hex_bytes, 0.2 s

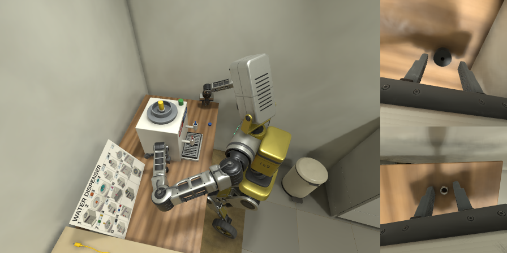R 117 1045 1146, 0 96 29, 100 -1 1, 36. L -170 1020 546, 0 100 0, 19 0 98, 60. Base. Camera 1066, -1 76 65, 100 1 0

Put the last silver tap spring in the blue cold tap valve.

8077FF806800800800FF0800800800800800800744800800800
